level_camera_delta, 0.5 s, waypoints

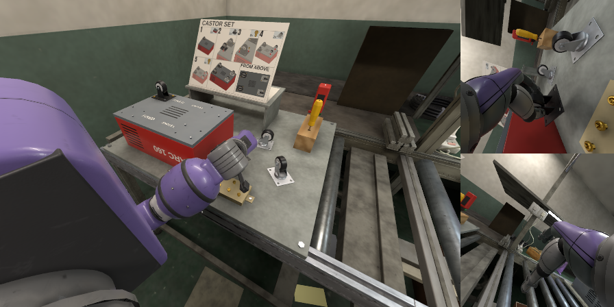R 485 263 49, 42 71 57, 42 -71 57, 96, tips 15 -12 123, 21 106 124, 4 106 125, -13 107 122. L 25 379 456, -29 72 63, -74 25 -62, 26, tips 14 -26 124, 25 -65 125, 5 -69 125, -10 -42 57. Base. Head 46 41. Camera 462, 0 66 76, 100 0 0

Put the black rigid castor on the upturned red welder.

R500500500500500500500t500500500r500500500 L504386502500492500485t505463484i497520493m500517493r500499499
